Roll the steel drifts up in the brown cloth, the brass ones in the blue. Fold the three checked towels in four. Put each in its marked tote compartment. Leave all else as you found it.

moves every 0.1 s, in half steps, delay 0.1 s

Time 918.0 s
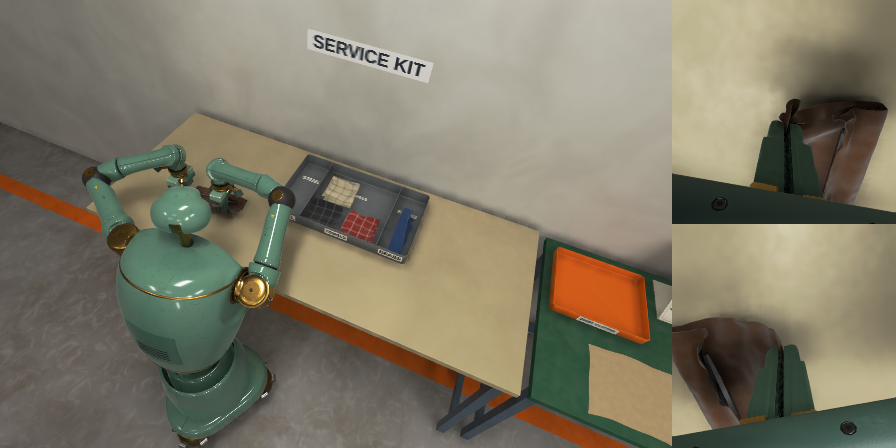C552 R408804505494600497472495404003e471744467 L366807522503600494537504593003e296767504

R504470529499496506500 L506476513495486495500
R504470529499496506500 L506474513495486495500
R506470529499496506500 L506474513495486495500
R505476531499498508500 L509480520495490495500
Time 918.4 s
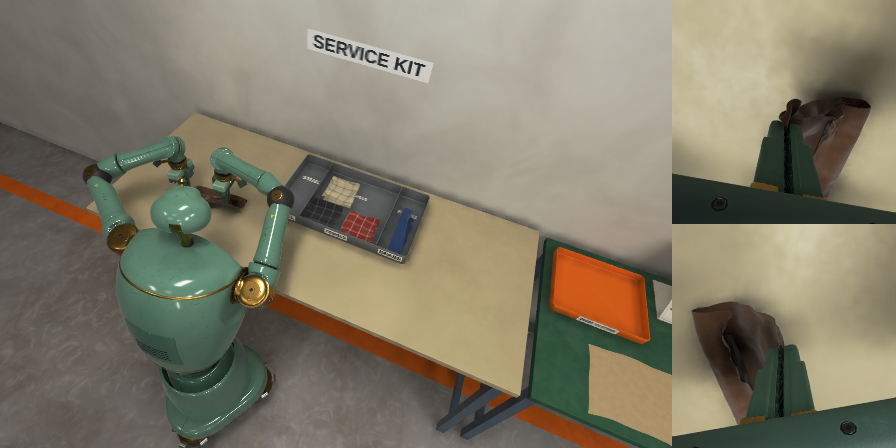C552 R409797512490599496475493403003e470745468 L367802525507599490527508596003e298765504

R505484533499500508500 L510484526495496495500
R505486535499500506500e484524514 L512486528495498495500
R506486537499500506500e484530514 L512486528495500495500
R504486537501502506500e480526513 L512486528495500495500
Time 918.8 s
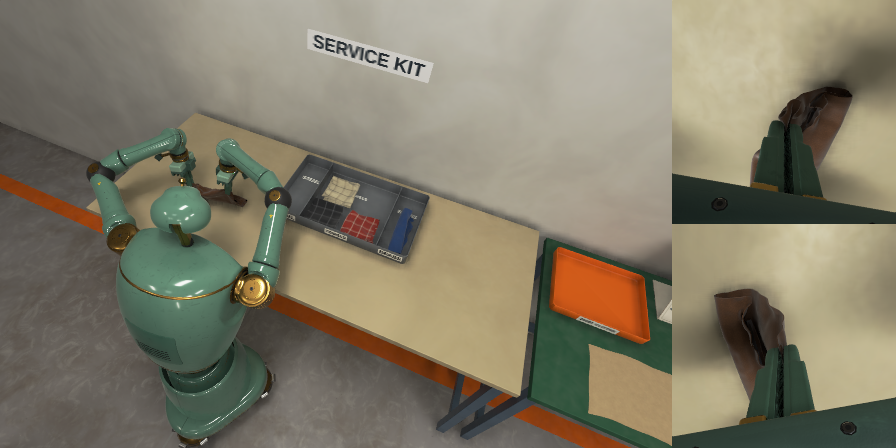C552 R410793520484599494477491403003e467748469 L370798531511598486524511597003e301763506

R505488533501502506500e480522511 L512486526495500495500
R503492519499500504500e485516508 L508490515
hold
hold
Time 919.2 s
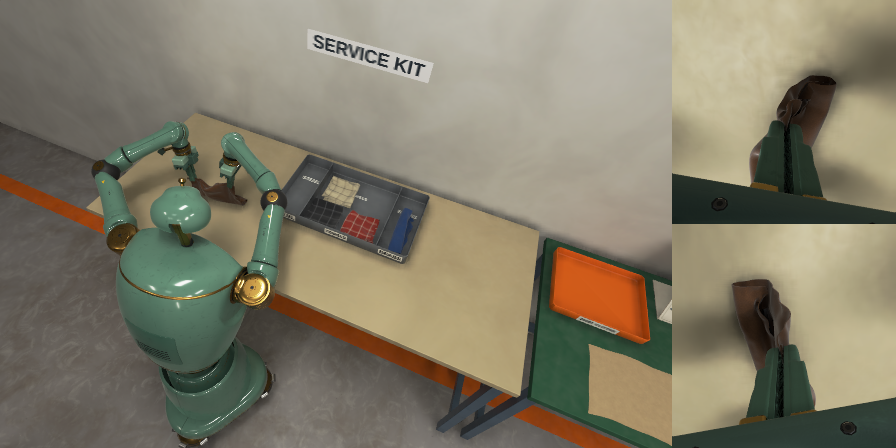C552 R411791526480598494476489403003e463753472 L372796536514597482524514596003e305762508

hold
hold
R501504516506500503500 L506504513498498500500
R505508535509500506500e493528509 L512508526496498497500
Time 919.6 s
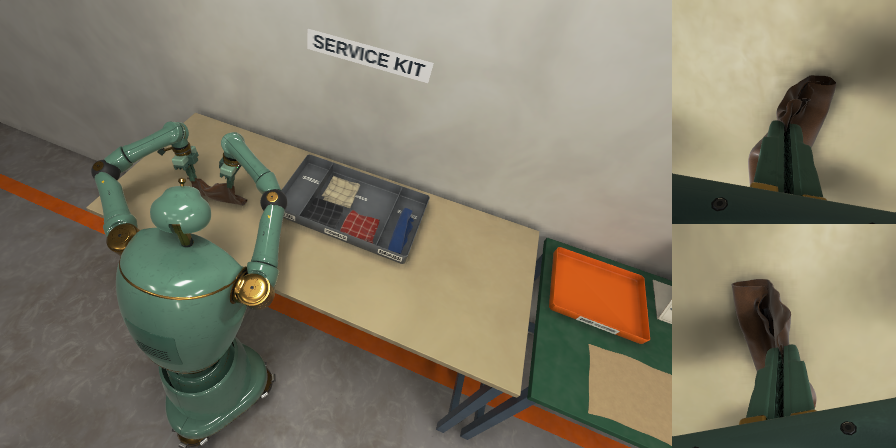C552 R411791526480598494476490403003e463753472 L372796536514597483524514596003e305762508

R506512541509500507500 L513510530497500495500
R504512539509500507500 L513510530497500495500
R504508539511502508500 L513508530496498497500
R504510539511502508500 L514510528496498497500
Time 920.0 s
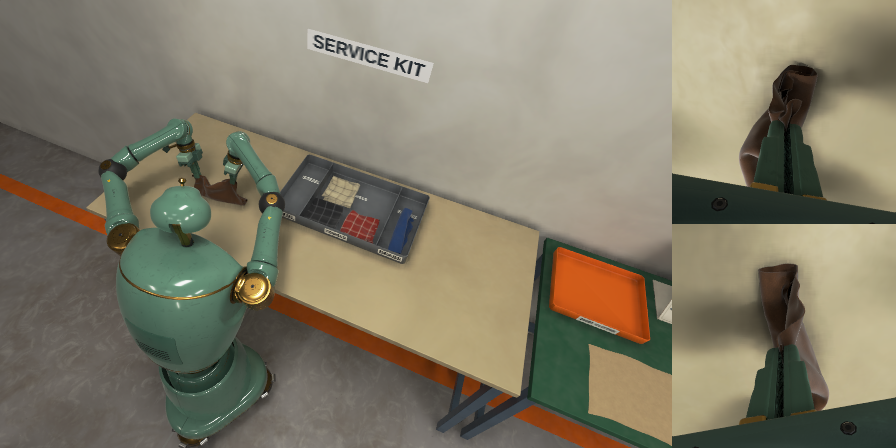C552 R413794535475597501477495403003e461758473 L375799543517596479524517596003e310764511

R505518535511500506500 L512516526499500496500
R501524531511500506500 L513520522499500496500
R502526529511500508500 L513522518499498496500
R502528527511500508500 L513522518501498494500
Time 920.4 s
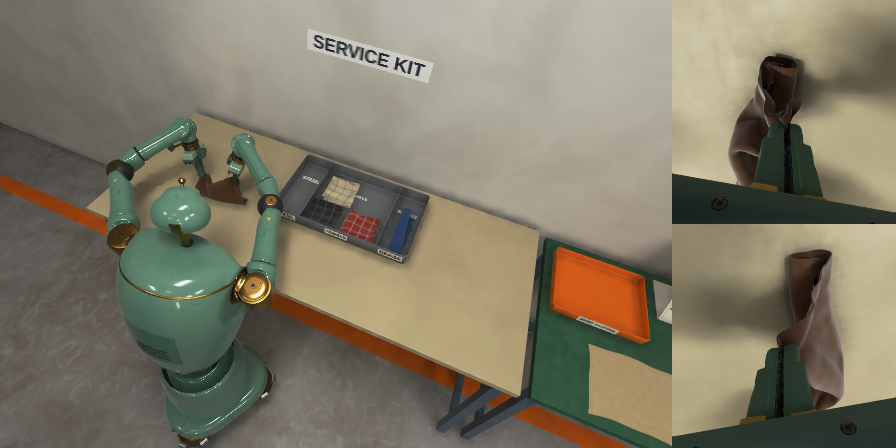C552 R413799543470595508476501403003e459762474 L378802549519595477524518595003e315766513

R502526527511500508500 L511524520
R502526527509500507500 L511524518501500496500
R503526521507500505500 L512522514
R500526514507500505500 L509522509500498498500
